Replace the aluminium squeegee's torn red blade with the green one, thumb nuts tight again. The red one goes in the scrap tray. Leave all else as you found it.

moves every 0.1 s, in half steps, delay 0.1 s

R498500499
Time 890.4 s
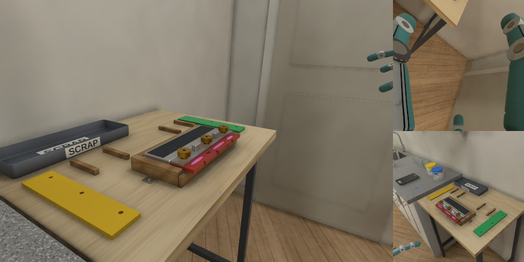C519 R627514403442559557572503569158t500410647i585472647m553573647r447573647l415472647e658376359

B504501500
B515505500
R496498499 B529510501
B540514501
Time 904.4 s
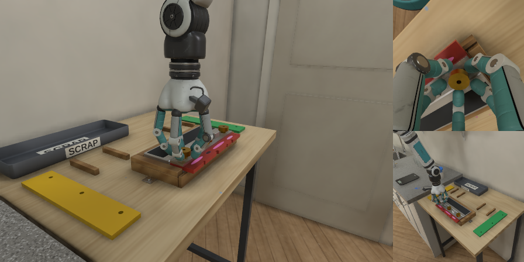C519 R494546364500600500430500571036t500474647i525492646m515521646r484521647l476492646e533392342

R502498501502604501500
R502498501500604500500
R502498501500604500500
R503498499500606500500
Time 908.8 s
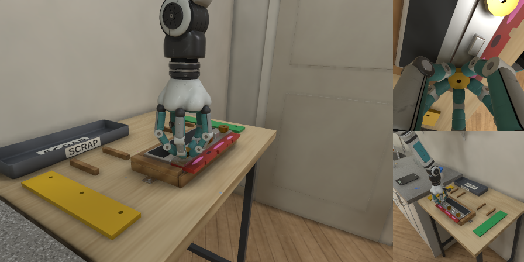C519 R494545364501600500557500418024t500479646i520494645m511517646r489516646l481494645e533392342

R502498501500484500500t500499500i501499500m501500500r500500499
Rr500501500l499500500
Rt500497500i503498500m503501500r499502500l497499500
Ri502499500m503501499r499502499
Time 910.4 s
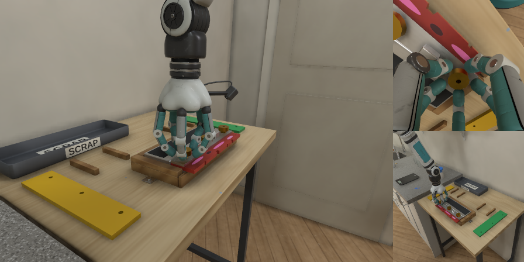C519 R494545364500600500427500431036t500474646i525492646m515521646r485521647l475492647e533392342

R500498500500604500500
R503498499500604500500
R503498499500604500500
R502498501500606500500
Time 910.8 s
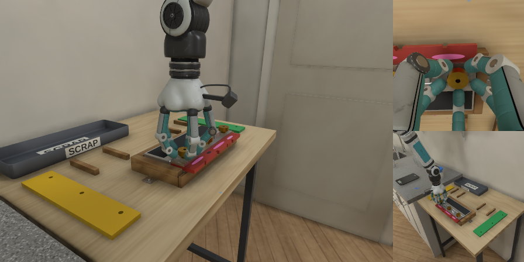C519 R494545364500600500400500504036t500474646i525492646m515521646r485521647l475492647e533392342

R502498501500606500500
R503498499500604500500
R503498499500604500500
R503498499500604500500
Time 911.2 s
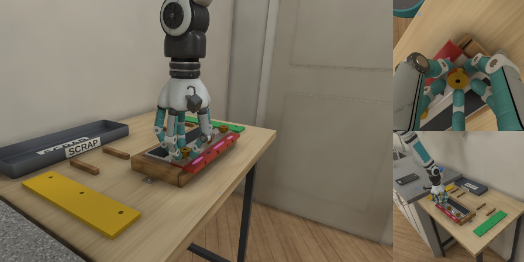C519 R494545364500600500440500580036t500474646i525492646m515521646r485521647l475492647e533391342

R503498499500604500500
R500500500500606500500
R500500500500606500500
R503498499500604500500
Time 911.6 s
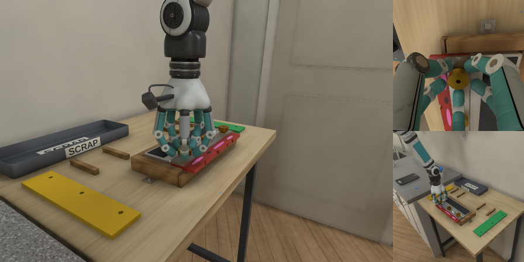C519 R493545364500600500506500600036t500474646i525492646m515521646r485521647l475492647e533392342

R503498499502604501500
R503498499502604501500
R503498499500604500500
R502498501500606500500
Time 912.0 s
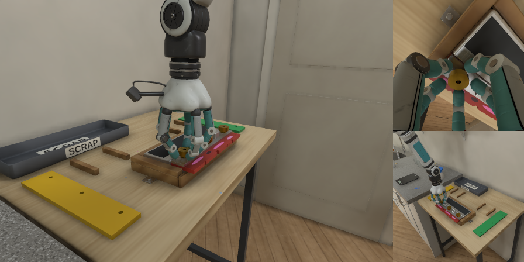C519 R494545364500600500581500558036t500474646i525492646m515521646r485521647l475492647e533392342

R502498501500606500500t500503500i497501500m498498500r502497500l504502500
R503498499500604500500t500505500i495501500m497496500r503496500l505502500
R503498499500588500500r503496500l505502500
R501498498500550500500t500504500i495501500m497496500r502496500l504501500
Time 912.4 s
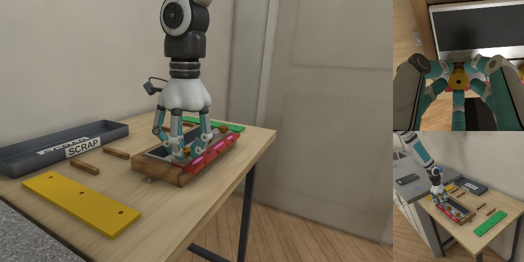C519 R494545364500600500599500484030t500477646i522493647m514519647r487519647l478493647e533392342

R500498500500500500500t500503499i495502498m497496498r503495498l506502498
R502498501500444500500t500507497i490504495m494492495r507490494l511504494
R502500501500408500500t500510495i486505492m491488492r510487491l515505491
R500498500500396500500t500510494i486504491m492487491r511486490l515505490
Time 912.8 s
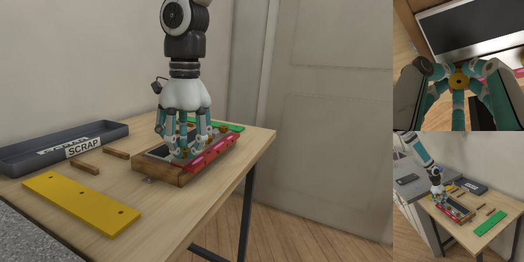C519 R494545364500600500599500489025t500479646i520494646m512517646r487517647l481494647e533392342

R502498501500396500500t500510494i485504491m492486491r511486490l516506490
R502498501499396502500r511486490l515506491
R503496499499394502500i486505492m492487492
R503496499500394500500
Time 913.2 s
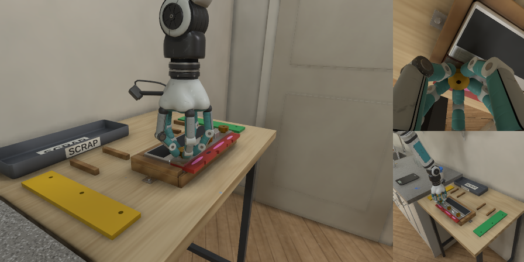C519 R494546364500600500571500570024t500480645i518493645m511516645r488516646l482494646e533392342

R500496500500396500500
R500496500499396502500
R503496499499396502500
R503496499500394500500
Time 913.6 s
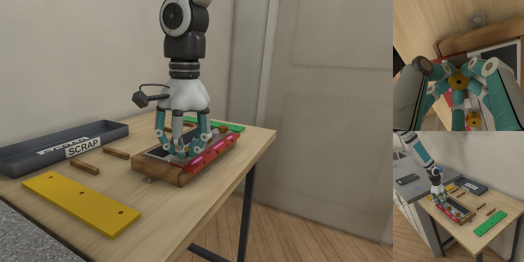C519 R493545364500600500500500600024t500480645i519493645m511516645r488516646l482494646e533392342

R503496499500394500500
R503496499500396500500
R503496499500396500500
R501496498500394500500
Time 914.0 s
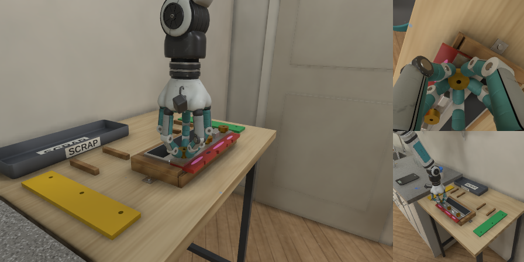C519 R494545364500600500429500570024t500480645i519493645m511516645r488516646l482494646e533392342

R501496498500394500500
R503496499500396500500
R503496499500396500500
R503496499500394500500
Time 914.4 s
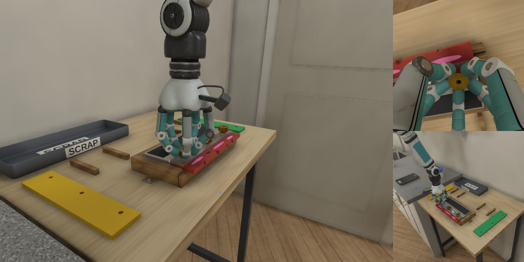C519 R494545364500600500400500508024t500480645i519493645m511516645r488516646l482494646e533392342

R501496498500394500500
R501496498500396500500
R502496501500396500500
R502496501500394500500
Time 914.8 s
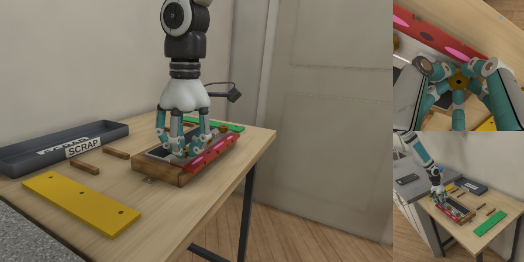C519 R494545364500600500432500427024t500480645i519493645m511516645r488516646l482494646e533391342

R503496499500394500500
R503496499500396500500
R503496499500396500500
R502496501500396500500t500508496i490505494m494490494r509490493l512504494
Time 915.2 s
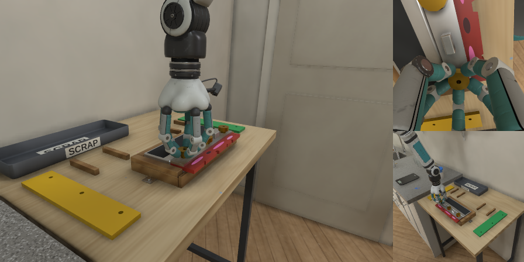C519 R494545364500600500504500400024t500480645i519493645m511516645r488516646l482494646e533391342

R502496501500394500500t500503499i496502498m498497498r503497498l504501498
R503496499500400500500t500499500i500499500m500501500r499500500l499500500
R503496499500436500500i500499500
R503498499500476500500t500499500i501499500m501500500r500500499
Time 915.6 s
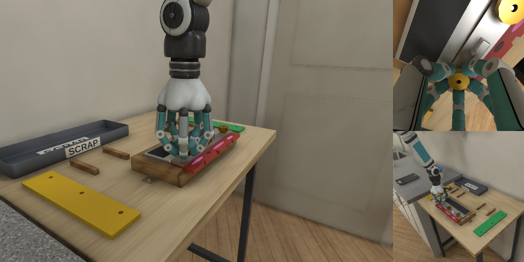C519 R493545364500600500566500425026t500479646i520493646m512517646r487517646l481494646e533391342

Rr500501500l500500499
Rt500497500i503499500m502501500r499502500l498499500
R502498501500500500500m502502500r499502500l497499500
Ri502500500
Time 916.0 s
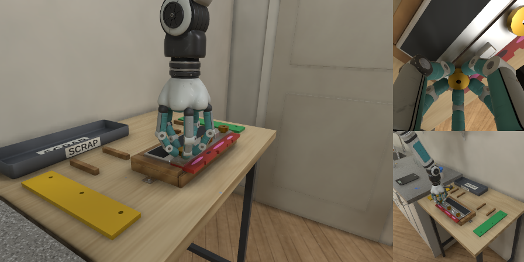C519 R494545364500600500574500433029t500477646i521492646m513518646r486518646l480493646e533391342

R503498499500520500500i502500500r499502500l497499500
R503498499500560500500t500499500m501502500
R501498498500590500500i502500500l498500500
R500498500500602500500t500499501i502500501m501501501
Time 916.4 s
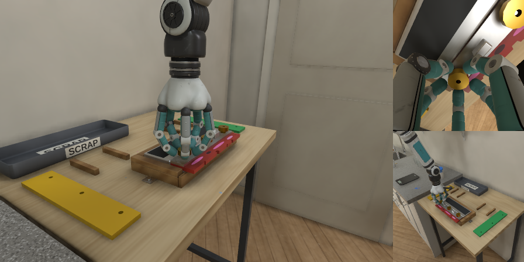C519 R494545364500600500551500414034t500475646i524492646m514520646r485521646l476492646e533391342

R502500501500604500500t500499501
R503500499500604500500r500501500
R503498499500604500500
R503498499500606500500
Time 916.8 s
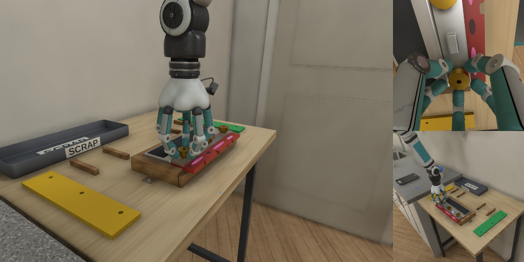C519 R494545364500600500475500403036t500474647i525492647m515521647r485521646l475492646e533391342

R503498499500606500500
R502498501500604500500
R502498501500604500500
R503498499500604500500
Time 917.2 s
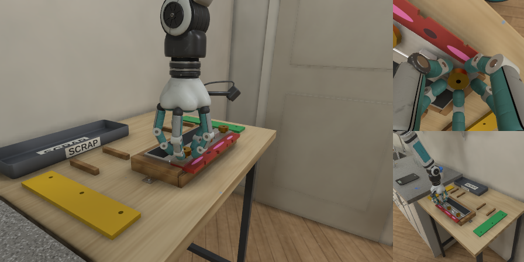C519 R494545364500600500419500442036t500474647i525492647m515521647r485522646l475492646e533391342

R503498499500604500500
R500498500500606500500
R500498500500606500500
R503498499500604500500
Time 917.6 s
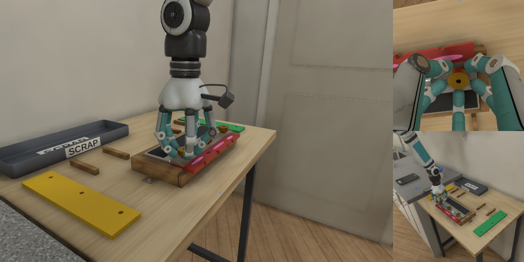C519 R493545364500600500404500528036t500474647i525492647m515521647r485522646l475492646e533391342

R503498499500604500500
R503498499500604500500
R502500501500604500500
R502500501500606500500
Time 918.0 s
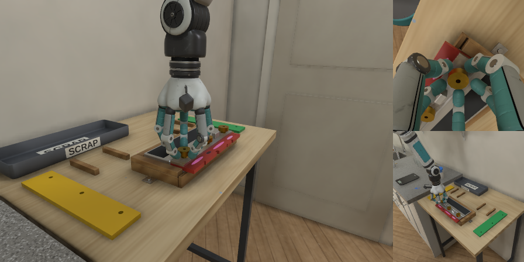C519 R494545364500600500452500588036t500474647i525492647m515521647r485522646l475492646e533391342

R503498499500606500500
R503498499500604500500
R503498499500604500500
R502498501500604500500
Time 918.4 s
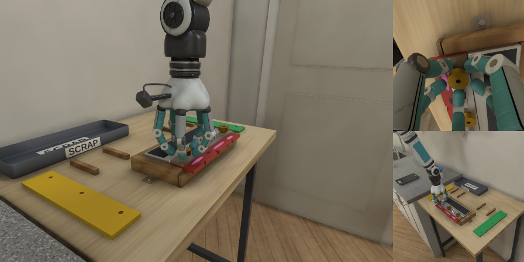C519 R494545364500600500529500596036t500474647i525492647m515521647r485522646l475492646e533391342

R500498500500604500500
R501498498500606500500
R503498499500606500500
R503498499502604501500t500503500i498501500m498498500r501499500l501500501
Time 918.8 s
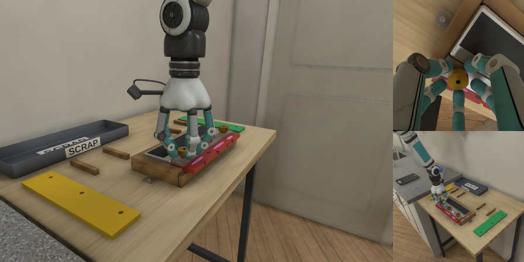C519 R493545364500600500589500546036t500474647i525492647m515521647r485522646l475492646e533391342

R503498499501604498500t500506500i495501500m497495500r502496500l504501501
R503498499500598500500m497495500l504501500
R502500501500562500500t500504500i495501500m497496500r503496500l505502500
R502500501500516500500t500502499i498501499m498498499r501499499l503501499
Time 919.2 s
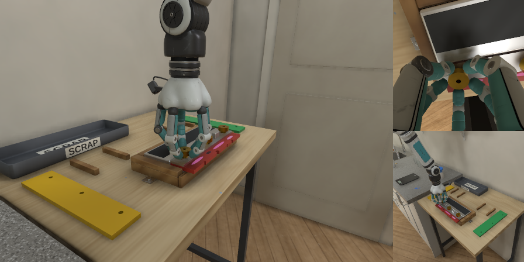C519 R494545364500600500597500475028t500479647i521493647m513517647r486518647l478493647e533391342

R501498498500460500500t500506497i492503496m495493496r504494497l508502496
R501498498500416500500t500509495i488504493m492489492r507490494l513503493
R503498499500398500500t500510495i487504493m492488492r508490494l513504493
R503496499500396500500t500512494i484504491m490485490r510488492l516506491
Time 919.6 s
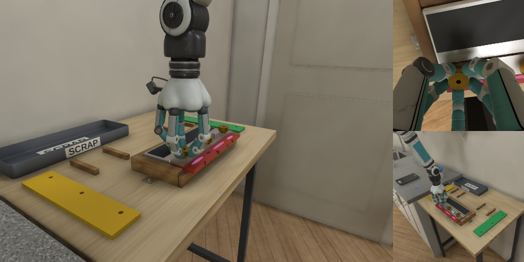C519 R494545364500600500599500512023t500481646i519494646m511516646r487516646l481493646e533392342

R503496499500396500500
R502496501499394502500
R502496501499394502500r510489492
R502496501500396500500
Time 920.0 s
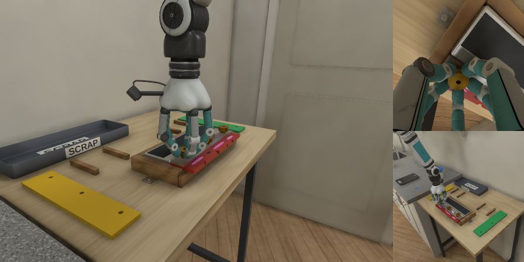C519 R494545364500600500568500573023t500481646i519494646m511516646r487516645l481494646e533391342

R502496501500396500500
R502496501500394500500
R502496501500394500500
R502496501500396500500
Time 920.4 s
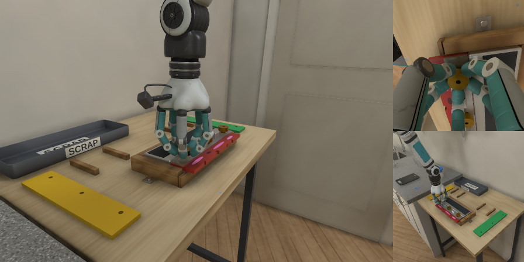C519 R494545364500600500486500599023t500481646i519494646m511515646r488516645l481494646e533391342

R502496501499396502500
R502496501499394502500
R502496501500394500500
R502496501500396500500
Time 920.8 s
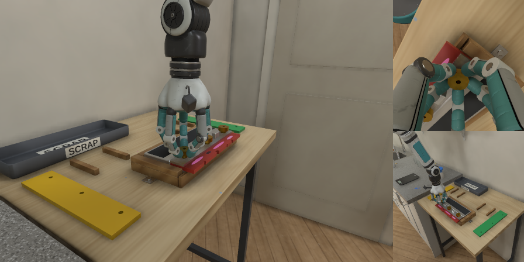C519 R494545364500600500426500567023t500481646i519494646m511515646r488516645l481494646e533391342

R503496499500396500500
R503496499500394500500i484503492r511490492l516505491
R503496499500394500500
R503496499500396500500
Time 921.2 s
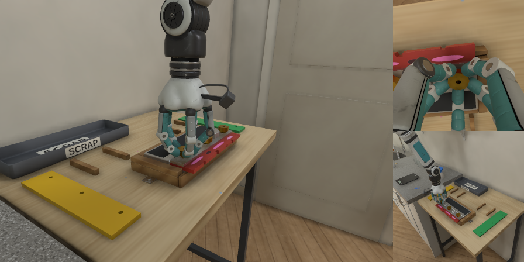C519 R494545364500600500400500493023t500481646i519494646m511515646r488516645l481494646e533391342

R501496498500396500500
R501496498500396500500
R503496499500394500500
R503496499500394500500
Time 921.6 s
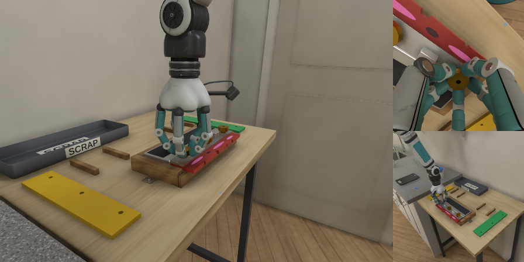C519 R494545364500600500434500424023t500481646i519493646m512515646r488516645l481494646e533391342

R503496499499396502500
R503496499499396502500
R501496498500394500500t500510494i486504492m491488492r509491493l514503492
R501496498500394500500t500505498i494502497m496494497r504496497l507502497
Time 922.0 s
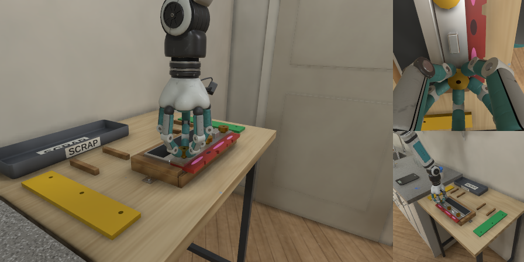C519 R494545364500600500518500402023t500481646i519493646m512515646r488516645l481494646e533391342

R501496498500396500500t500499500i499500500m499500500r500500501l500501500
R503496499500424500500i500499500m500501500r500501500l499500500
R503498499500466500500i500499500r500501500
Rt500500499i500499499m501500499r500501499l499500499
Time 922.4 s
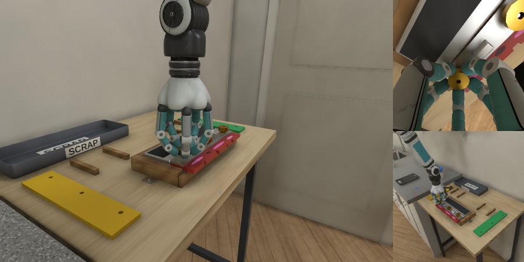C519 R494545364500600500572500430026t500479647i521493647m512517647r487517646l480494646e533391342

Rt500498499i501499499m501501499r499502499l498500499
Rt500496499i504499499m503503499r498504499l496499499
Rt500496500m502503500r498503500l497499500
R502498501500512500500l498499501
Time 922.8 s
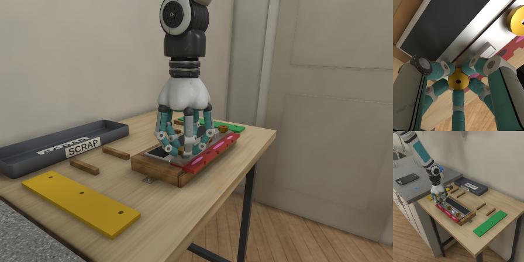C519 R494545364500600500574500433031t500476646i523492646m514518646r486520645l477493645e533391342

R502498501500550500500i501500501m501502501r500500501l499499501
R503498499500586500500t500499501r500500501
R503498499500602500500i500500501r500500501
R501498498500604500500
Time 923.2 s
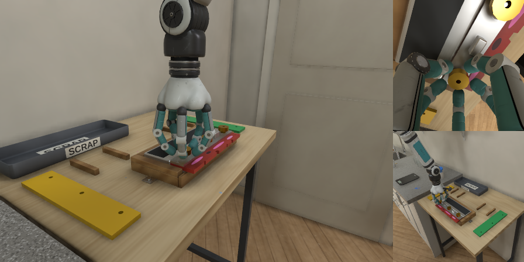C519 R494545364501600500537500407035t500474646i525492646m515521646r485521646l476492646e533391342

R500498500500604500500r499501500l499500500
R502498501502604501500
R503498499502604501500m500501500
R503498499500606500500
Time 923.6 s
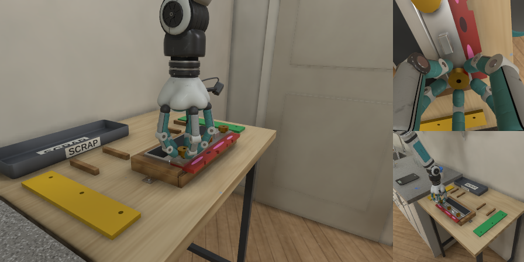C519 R493545364500600500469500405036t500474647i525492647m515521646r485521646l475492646e533391342

R502498501500606500500
R502500501500604500500
R501500498500604500500
R501498498500604500500
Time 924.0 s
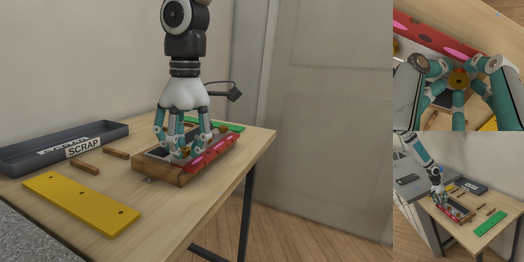C519 R494545364500600500410500456037t500474647i525492647m515521646r484522646l475492646e533391342

R503498499500604500500
R503498499500606500500
R502498501500606500500
R502498501500604500500
